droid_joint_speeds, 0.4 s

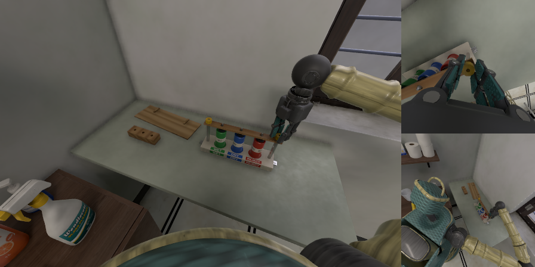R joints 129 85 69 134 -75 -101 -54, 468 -403 1061, 0 0 -100, -97 -23 0, 24. Torso joints 610. Base. Head -13 44. Camera 130 -20 1463, 71 -17 -69, -23 -97 0

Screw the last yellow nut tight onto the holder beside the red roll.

[0.07, 0.00, -0.07, 0.01, -0.01, 0.01, 1.87, 0.82, 0.000, 0.000, 0.000, 0.000, 0.00, 0.00]
